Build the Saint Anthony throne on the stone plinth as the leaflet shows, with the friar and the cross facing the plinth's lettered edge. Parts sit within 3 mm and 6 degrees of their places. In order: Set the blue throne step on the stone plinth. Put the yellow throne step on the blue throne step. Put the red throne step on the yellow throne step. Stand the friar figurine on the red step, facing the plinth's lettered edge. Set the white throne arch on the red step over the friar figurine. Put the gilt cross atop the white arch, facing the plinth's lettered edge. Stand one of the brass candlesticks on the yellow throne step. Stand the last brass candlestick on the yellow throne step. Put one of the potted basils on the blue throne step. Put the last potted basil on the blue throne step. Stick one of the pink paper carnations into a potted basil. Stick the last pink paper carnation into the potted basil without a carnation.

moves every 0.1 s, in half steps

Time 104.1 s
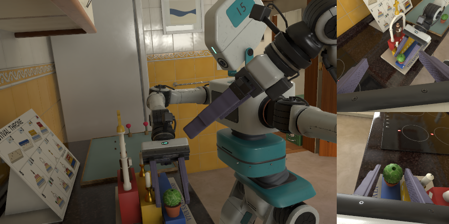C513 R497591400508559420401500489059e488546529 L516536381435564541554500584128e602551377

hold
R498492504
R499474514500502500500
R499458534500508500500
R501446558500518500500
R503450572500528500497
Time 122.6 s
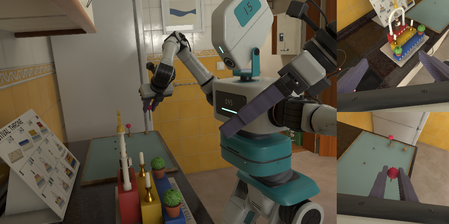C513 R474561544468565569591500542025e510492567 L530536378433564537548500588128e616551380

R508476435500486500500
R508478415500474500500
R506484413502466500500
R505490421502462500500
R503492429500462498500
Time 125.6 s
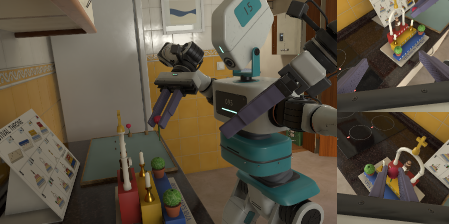C513 R489549428457568440418498557025e502504543 L530536378432564537548500588128e616551380

R516494434500460498500
R516496436500462500500
R520504434498462500500
R520514430498460500500
R517530424500464500500
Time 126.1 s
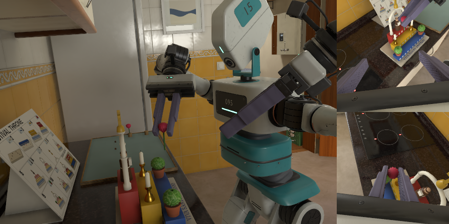C513 R494551410482568429403499523025e498516533 L530536378433564536548500588128e616551380

R519542422500470500500
R515546442498480500500
R507538469
R501522492
R500508498500500500500
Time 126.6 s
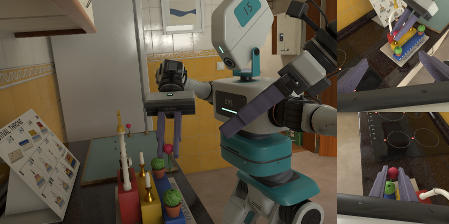C513 R496560399491568427401499512025e499527523 L530536378433564537548500588128e616551380

hold
hold
hold
R500512502
R500528502502500500500
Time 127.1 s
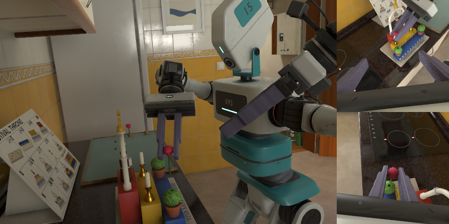C513 R496562400491568427401499512025e498527523 L530536378432564537548500588128e616551380

R500540500
R502542500
R500536500
R498526500
R500520500
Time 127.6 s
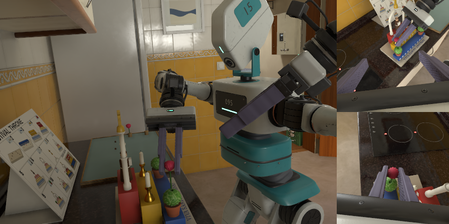C513 R496571399491569428401499511025e497531523 L530536378433564537548500588128e616551380

R500518500
R500518500
R500516500
R500514502496500502500
R500510504492500503500
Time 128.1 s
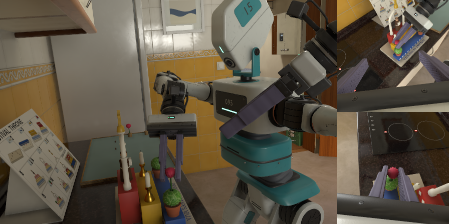C513 R496575400490567426401498512025e495532524 L530536378432564537548500588128e616551380

R500508504490500503500
R500506504488500501500e488496519
hold
R500502502
hold
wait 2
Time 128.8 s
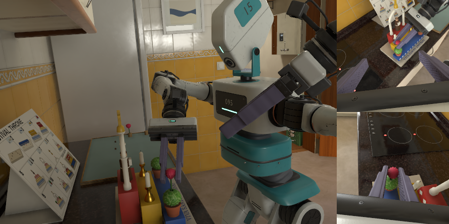C513 R496576400490562422401498512025e493532527 L530536378433564537548500588128e616551380

hold
R502502500
hold
hold
hold
R500500502500500500509
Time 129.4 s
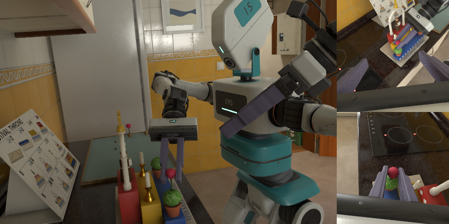C513 R496577400490562422401498512025e493532527 L530536378433564537548500588128e616551380

hold
hold
hold
hold
hold
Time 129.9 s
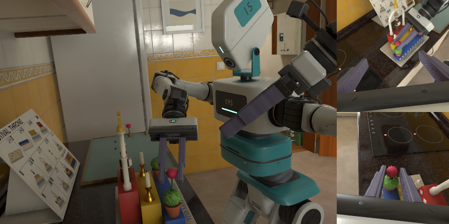C513 R496577401490562422401498512034e493532527 L530536378433564537548500588128e616551380

R501498510
R503498528502500500500
R504496538504500498500
R503496536
R504498526502500498500
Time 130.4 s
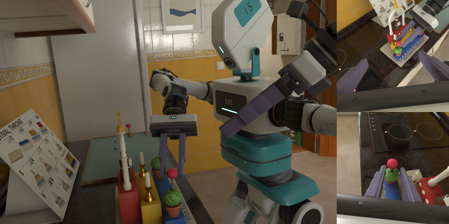C513 R497576407490563423401499512034e491529533 L530536378432564537548500588128e616551380

R503500514
hold
hold
R500500500500500500486
hold
hold
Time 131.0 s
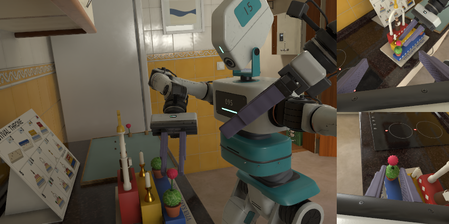C513 R498576409491564424401500512024e490529535 L530536378433564537548500588128e616551380

hold
hold
hold
R499500494
R497500488502500500500
R497500488
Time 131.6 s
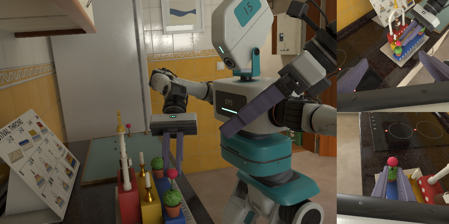C513 R497576408491564424401500512020e490529533 L530536378433564537548500588128e616551380

R497500490
R499500494
R500500496
hold
hold
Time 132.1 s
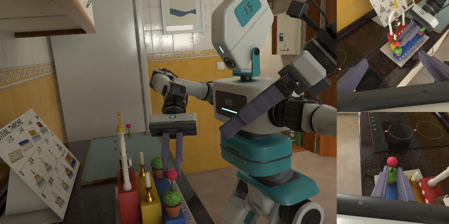C513 R497576406491565424401500512020e491530532 L530536378433564537548500588128e616551380

hold
R501500510
R503500516
R503500512
R500500504
